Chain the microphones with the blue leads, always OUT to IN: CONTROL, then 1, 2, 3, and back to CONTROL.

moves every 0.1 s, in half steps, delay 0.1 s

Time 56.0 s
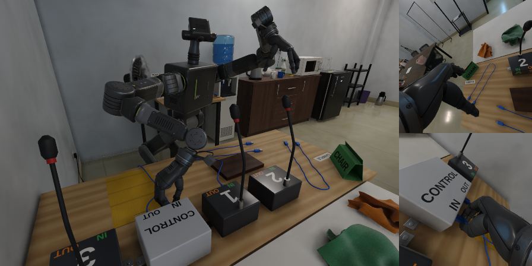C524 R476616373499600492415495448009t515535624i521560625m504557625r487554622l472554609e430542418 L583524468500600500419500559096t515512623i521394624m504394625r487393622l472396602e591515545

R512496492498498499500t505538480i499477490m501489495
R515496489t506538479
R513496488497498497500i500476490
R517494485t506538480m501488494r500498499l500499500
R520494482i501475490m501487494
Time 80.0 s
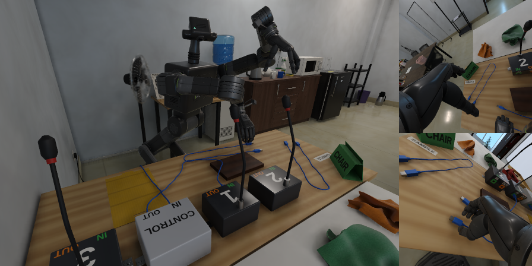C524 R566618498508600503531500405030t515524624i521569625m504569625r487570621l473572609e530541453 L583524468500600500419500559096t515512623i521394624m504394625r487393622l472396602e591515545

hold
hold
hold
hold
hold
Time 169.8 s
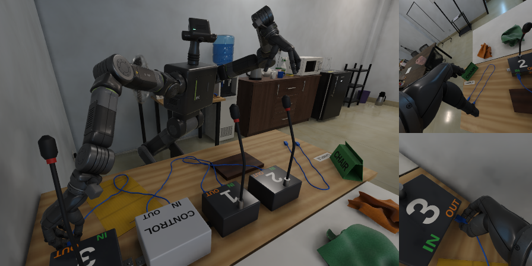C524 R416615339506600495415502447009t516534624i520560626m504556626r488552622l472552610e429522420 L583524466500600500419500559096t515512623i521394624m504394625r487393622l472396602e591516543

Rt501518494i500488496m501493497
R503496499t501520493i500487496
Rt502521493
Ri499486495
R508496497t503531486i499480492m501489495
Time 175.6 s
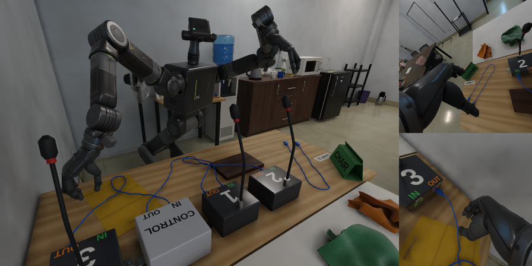C524 R418600369509599506421511440030t515524624i521569625m504569625r487569622l472571610e420497440 L582524466500600500419500559096t515512623i521394624m504394625r487393622l472396602e591516543

R583514551508466495500e439544519
R590504545504464495500e442548518
R592492540497462497500e445550515
R590482533492462499500e453552512
R588474527488464498500e460550508
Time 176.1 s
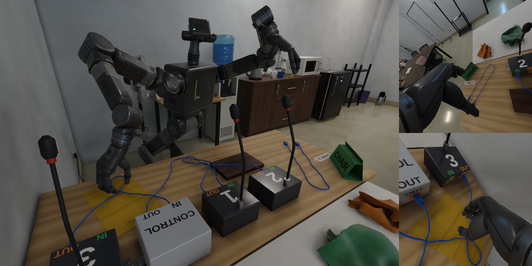C524 R438603381509599514441517421030t515524624i521569625m504569625r487569622l472571610e406507445 L582524466500600500419500559096t515512623i521394624m504394625r487393622l472396602e591516543

R579468522485468499500e470548506
R571464517484472498500e475544503
R557464513484476498500e482538502
R543470510487482499500e487528499
R529478507490488498500e494518500
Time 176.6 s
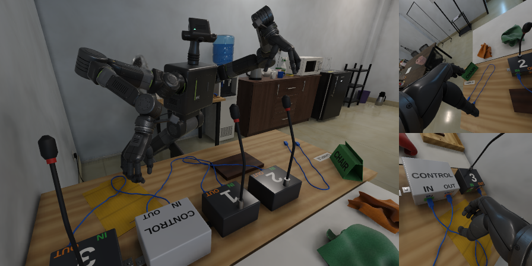C524 R456596385507600504464507407030t515524624i521569625m504569625r487569622l472571610e399517446 L583524466500600500419500559096t515512623i521394624m504394625r487393622l472396602e591516543

R518488505e496510500
R506492502498498499500
hold
hold
hold
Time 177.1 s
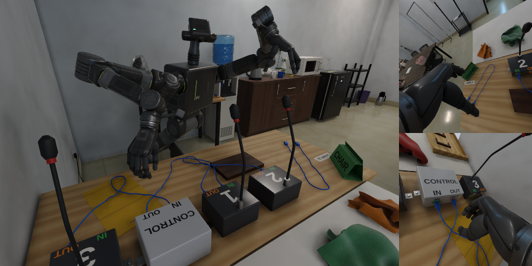C524 R460593385507600500469503405030t515524624i521569625m504569625r487569622l472571610e398520446 L582524466500600500419500559096t515512623i521394624m504394625r487393622l472396602e591516543

R521498512500494500500
R544500525500488500500
R576500542500480500500
R594502551500474500500
R608502559498470499500
R611502562498470499500
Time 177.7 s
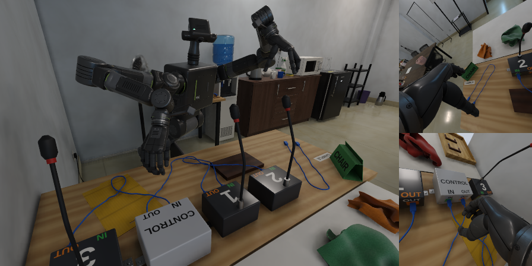C524 R472594392507600501480502402030t515524624i521569625m504569625r487569622l472571610e401523441 L582524466500600500419500559096t515512623i521394624m504394625r487393622l472396602e591516543

R610502564500470500500
R610502566500470500500
R608504565501468498500
R608504565501470498500
R607502567500468500500e599604448
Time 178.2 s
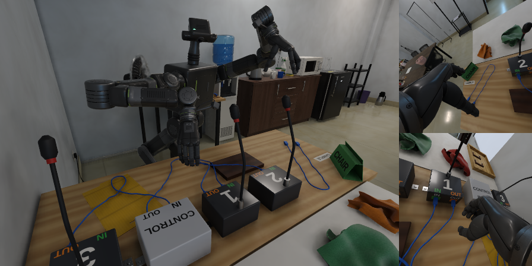C524 R498595406507600502505502400030t515524624i521569625m504569625r487569622l472571610e414542425 L583524465500600500419500559096t515512623i521394624m504394625r487393622l472396602e591516543

R609502568498470499500e613596456
R609504568498468499500
R608506570500470500500
R606506569500468500500
R604504568501470498500e616538493
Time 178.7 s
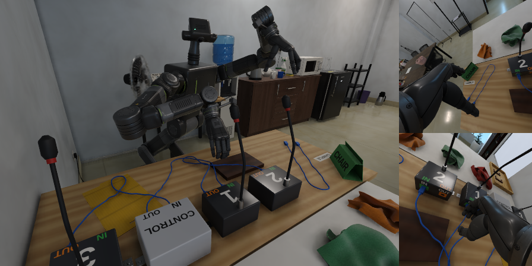C524 R524596422506600504530502405030t515524624i521569625m504569625r487569622l472571610e441565415 L583524465500600500419500559096t515512623i521394624m504394625r487393622l472396602e591516543

R604506568501470498500e610520497
R606506569501470498500e610502499
R606506571499468497500e605496506
R606506571499468497500e602500514
R606508571499470497500
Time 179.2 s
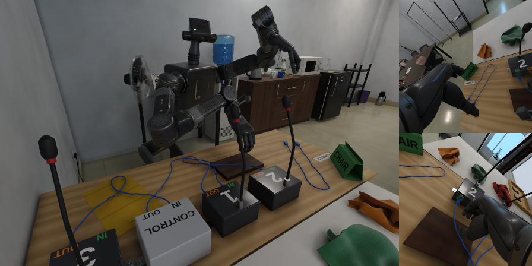C524 R549598438506600505553502415030t515524624i521569625m504569625r487569622l472571610e469570415 L583524465500600500419500559096t515512623i521394624m504394625r487393622l472396602e591516542

R603510567500470500500
R604510570501470498500
R604510568501470498500
R602510569501470498500
R602512569501470498500
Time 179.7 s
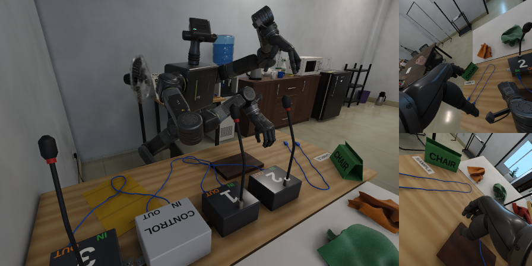C524 R574601454505600507573501431030t515524624i521569625m504569625r487569622l472571610e492571422 L583524465500600500419500559096t515512623i521394624m504394625r487393622l472396602e591516542

R604512570499468497500e581506552
R604516570499470497500
R604516570501470498500
R602518569501470498500
R602520569501470498500
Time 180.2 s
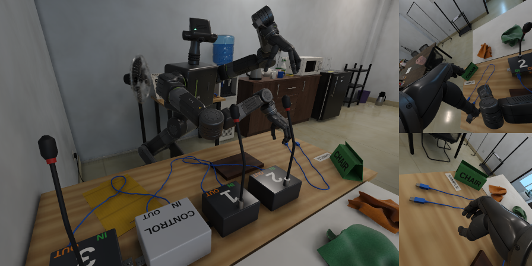C524 R599605471503600507588501452030t515524624i521569625m504569625r487569622l472571610e512571434 L583524466500600500419500559096t515512623i521394624m504394625r487393622l472396602e591516542

R601524567501470498500
R599526566501470498500
R595530565501470496500e562480584
R583534558501474496500e555470579
R569534544501478496500e547468574
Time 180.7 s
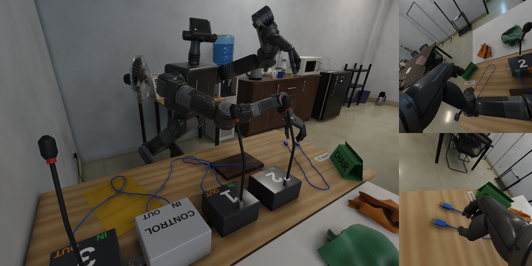C524 R623611487501600508597501476030t515524624i521569625m504569625r487569622l472571610e528568453 L583524466500600500419500559096t515512623i521394624m504394625r487393622l472396602e591515542

R551528530501484498500e534476562
R533522519501488498500e524490550
R516514508
hold
hold
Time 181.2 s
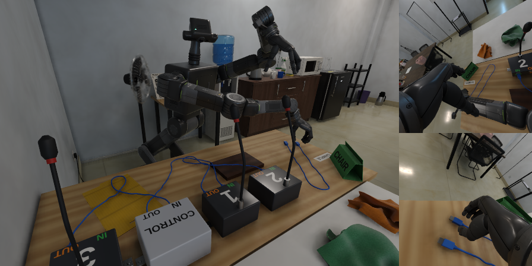C524 R635618494500600508599501489030t515524624i521569625m504569625r487569622l472571610e536563466 L583524466500600500419500559096t515512623i521394624m504394625r487393622l472396602e591516542

hold
hold
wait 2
R496498499
hold
hold
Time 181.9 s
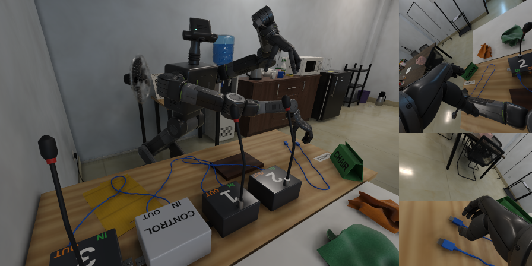C524 R635618494501600509599500489030t515524624i521569625m504569625r487569622l472571610e536563466 L583524466500600500419500559096t515512623i521394624m504394625r487393622l472396602e591516542

R496496499
hold
hold
R497512501
R497526501t500502500i500497500m500498500r500497500l500497500
R497534501t500504500i500495500m500496500r500494500l500495500
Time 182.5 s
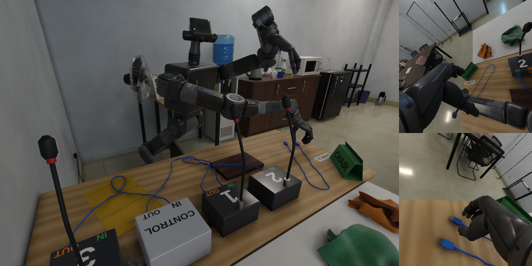C524 R635620494501600509599500489029t515525624i521568625m504569625r487569622l472570610e536564467 L583524466500600500419500559096t515512623i521394624m504394625r487393622l472396602e591516542

R497524501i500495500m500496500l500495500
R497512501t500503500i500495500m500496500r500494500l500494500
Rt500503500i500495500m500496500r500494500l500494500
Rt500503500i500495500m500496500r500494500l500494500
Rt500503500i500494500m500496500r500494500l500494500
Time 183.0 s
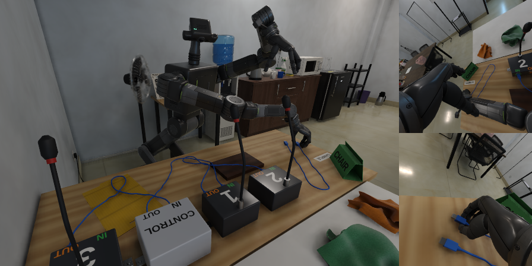C524 R635624494501600508599500489017t515530624i521561626m504563625r487560622l472562610e536566468 L583524466500600500419500559096t515512623i521394624m504394625r487393622l472396602e591516542

Rt500503501i500494500m500496501r500494500l500494500
Rt500499500i500500499m500496500r500494500l500494499
Rm500495500
Rm500495500r500494499l501494500
Rm500495500
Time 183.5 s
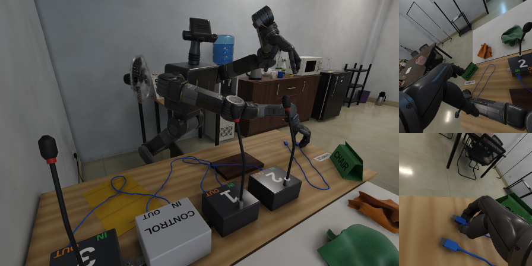C524 R635624494501600508599500489014t515529624i521559625m504556625r487550622l472552609e536566468 L583524466500600500419500559096t515512623i521394624m504394625r487393622l472396602e591516542

Rt500509498i500497499m500499499r500502500l501503500
Rt501517496i500493498m500498498
Rt502523493i499490497m500497497l500504500
Rt501515496i499493498m500497499
Rt501515496i499492498r500499500l500499500
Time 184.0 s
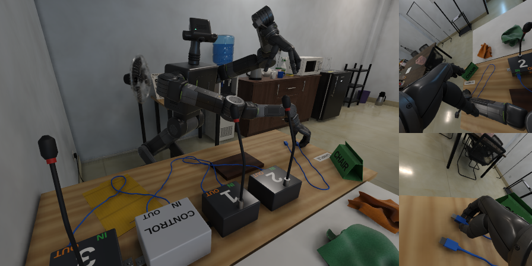C524 R635624494501600509599500489010t515533624i521559625m504556625r487552622l473555609e536566468 L583524466500600500419500559096t515512623i521394624m504394625r487393622l472396602e591516542

Rt501517495i500490497m500495499
R498494499t502519494i500489497m501494498
R497480497500504500500t502521493i500488496r500498499l500499500
R491462495500510500500i499487496m501494497l500498500
R483446487501522498500t501515496i499490497m500495498
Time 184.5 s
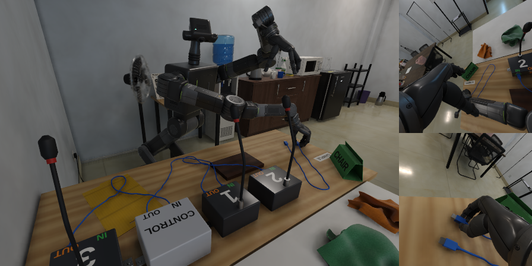C524 R635621493501600509599500486009t515533624i522559626m504556626r487552622l473553609e536564466 L583524466500600500419500559096t515512623i521394624m504394625r487393622l472396602e591516542

R474438479501532498500
R464442467501540498500t501517495i499489497m500494498r501497500
R455450461500542500500t502520494i499488496m500493498l500499500
R450462457502544501500t502522492i499486495m501492497
R446466456502544501500t502523492i499485495r500497499l500499500
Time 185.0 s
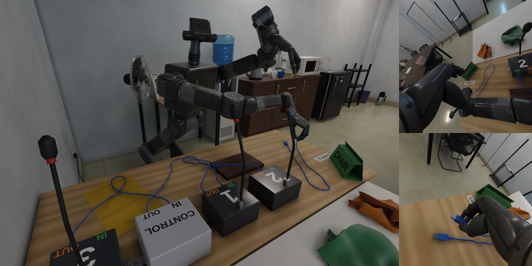C524 R628610487504600508592499460009t516533625i522559627m503555626r487551623l473551609e533559457 L583524466500600500419500559096t515512623i521394624m504394625r487393622l472396602e591516542

R444472455500544500500m501492496r500497499l500499500
R443478454500542500500e478498464
R442484456500542500500e477504465
R440486455502542501500
R440488455500542500500
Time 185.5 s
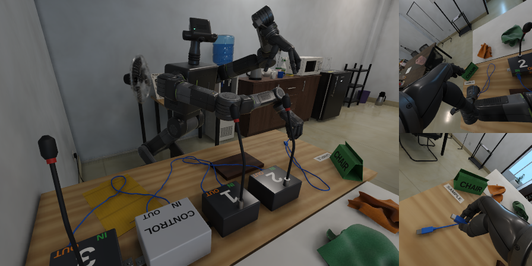C524 R613604475508599507569499428009t516533625i522558627m504554626r487551623l473550609e526557445 L583524466500600500419500559096t515512623i521394624m504394625r487393622l472396602e591516542

R440488455500542500500
R439492457500542500500
R439494459500542500500e480492475
R439496459500542500500e480482475
R439496459500542500500e480472475
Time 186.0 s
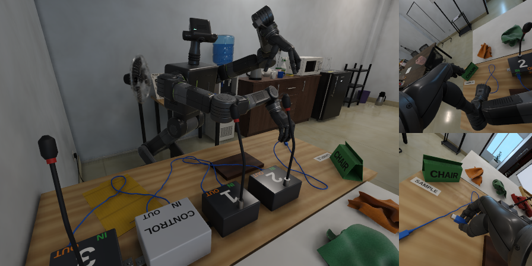C524 R599603464511599503540499408009t516533625i522558627m504554626r487551623l473550609e521556438 L583524466500600500419500559096t515512623i521394624m504394625r487393622l472396602e591515542

R437498458500544500500e481464476
R437498458499542502500e481458476
R437500458499542502500e481454478
R437500458500542500500e480454479
R436500460500544500500e479452481
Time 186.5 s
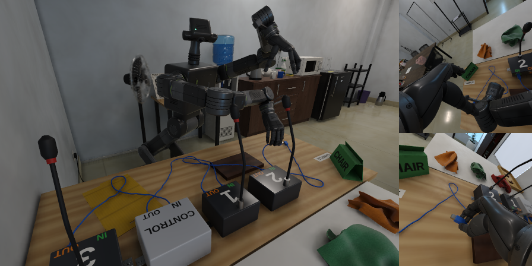C524 R586603455512599500510498400009t516533625i522558627m504554626r487551623l473550609e517548433 L583524466500600500419500559096t515512623i521394624m504394625r487393622l472396602e591516542

R436502460500544500500e480454484
R438502461500542500500e480454486
R438504461500542500500e479456488
R438504461500542500500e480456490
R438506461500542500500e481458493
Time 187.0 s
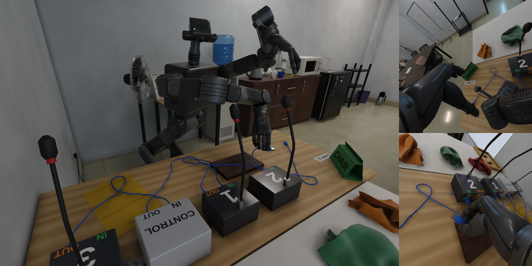C524 R571604445512599495474499403009t516533625i522558627m504554626r487551623l473550609e511537429 L583524466500600500419500559096t515512623i521394624m504394625r487393622l472396602e591515542

R438508461499542502500e479460492
R440508460499544502500e478474490
R440510460500544500500e474492484
R441510458498542499500e468508477
R442512456498542499500e466512476
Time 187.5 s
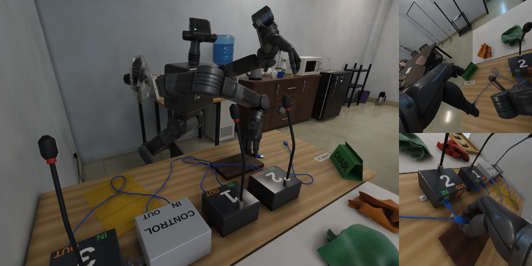C524 R555607434510599491440499420009t516533625i522558627m504554626r487551623l473550609e504530425 L583524466500600500419500559096t515512623i521394624m504394625r487393622l472396602e591516542

R444516455499542502500e466518476
R450518453499542502500
R457522451497540501500
R468524449498530499500
R480524452498518499500
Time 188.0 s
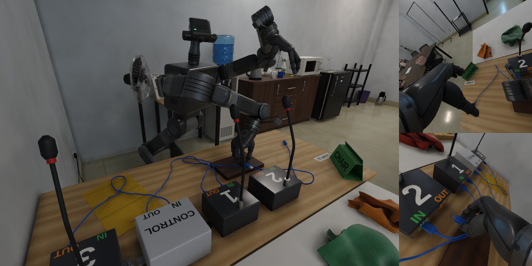C524 R545611423506599487418498442009t516533625i522558627m504554626r487550623l473550609e497533420 L583524465500600500419500559096t515512623i521394624m504394625r487393622l472396602e591516542

R494522459500508500500
R503518469
hold
R504500495
hold
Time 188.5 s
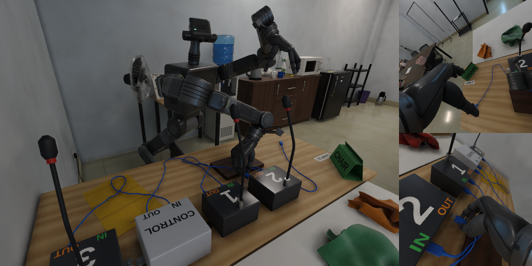C524 R544616415505599487415498447009t516533625i522558627m504554626r487550623l473550609e495537419 L583524465500600500419500559096t515512623i521394624m504394625r487393622l472396602e591516542

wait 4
R500496504
hold
R500498504
hold
R501498503
hold
R504496500500504506500
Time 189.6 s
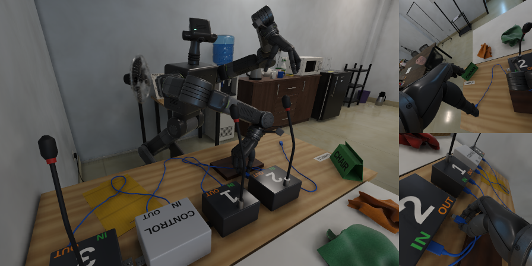C524 R544616415505599487415498447009t516533625i522558627m504554626r487550623l473550609e495537419 L583524465500600500419500559096t515512623i521394624m504394625r487393622l472396602e591516542

R510494495501508515500
R513494494502508518500
R511496494
R505498493
R503496493
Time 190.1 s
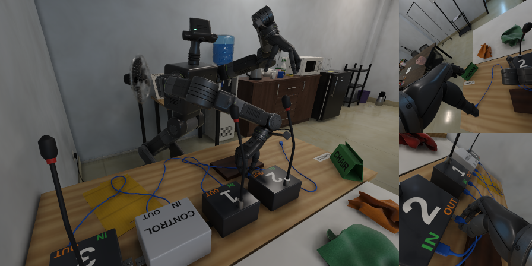C524 R546615414496599488414490451009t516533625i522558627m504554626r487550623l473550609e501538421 L583524466500600500419500559096t515512623i521394624m504394625r487393622l472396602e591516542

R503496493
R505496493
R504498495
hold
R503498497
